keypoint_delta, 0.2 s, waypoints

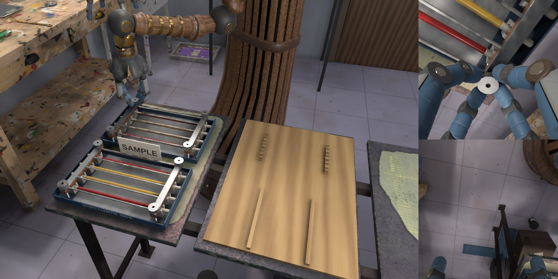R -420 493 1440, 0 100 0, 63 0 -77, 195, tips 0 -110 179, 109 0 179, 0 109 179, -109 0 179. L -276 663 1000, 0 100 0, -52 0 -85, 23, tips 0 21 179, 20 -3 179, -4 -21 179, -21 2 179. Camera 730, 0 65 76, 100 1 0

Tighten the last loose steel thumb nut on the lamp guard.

R500500500500500500500500500 L500490500491500495508500506t500505499i507502499m502494499r494498499
